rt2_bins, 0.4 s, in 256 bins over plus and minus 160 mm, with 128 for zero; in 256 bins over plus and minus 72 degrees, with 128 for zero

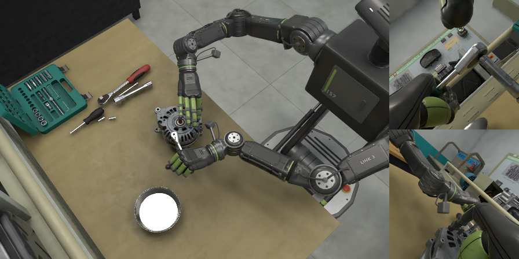R 434 -325 874, 26 38 -89, 49 74 46, 96, tips 17 -31 114, 22 72 129, 4 133 117, -16 137 106, -38 125 83. L 638 -208 869, 81 -13 -57, -54 22 -81, 0, tips 24 -67 106, 21 -46 62, 5 -39 64, -9 -36 58, -17 -33 51. Camera 855 181 1968, -30 -37 -88, -76 65 -1

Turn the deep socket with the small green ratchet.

0 128 128 128 128 128 128 0 128 128 128 128 128 128 128 128 128 128 128 128 128 128 128 130 124 133 125 119 123 255 128 128 128 128 128 128 128 128 128 128 128 128 128 128 128
